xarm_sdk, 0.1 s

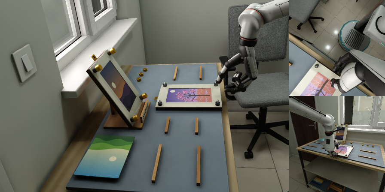R 572 -214 84, 72 -7 -69, -69 7 -72, 29, tips 22 42 177, 34 92 178, 9 92 178, -14 57 93, -31 56 84. Base. Camera 771 889 632, 11 -88 -47, -99 -8 -10
arm.set_servo_cartesian([571.9, -214.2, 84.5, -133.8, 0.1, -95.5])
arm.set_gripper_position(179)
arm.move_thumb(21.7, 41.6, 176.6)
arm.move_index(33.7, 91.8, 178.4)
arm.move_middle(8.9, 91.6, 178.2)
arm.move_ring(-14.1, 57.3, 93.4)
arm.move_little(-30.7, 55.9, 84.3)
base.move(0.0, 0.0, 0.0)

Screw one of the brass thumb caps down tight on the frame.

arm.set_servo_cartesian([571.3, -213.6, 86.3, -133.9, 0.1, -95.6])
arm.set_gripper_position(181)
arm.move_thumb(21.7, 41.8, 176.6)
arm.move_index(33.7, 91.7, 178.4)
arm.move_middle(8.9, 92.4, 178.3)
arm.move_ring(-14.2, 57.3, 93.4)
arm.move_little(-30.4, 56.0, 84.4)
base.move(0.1, -0.1, 0.0)
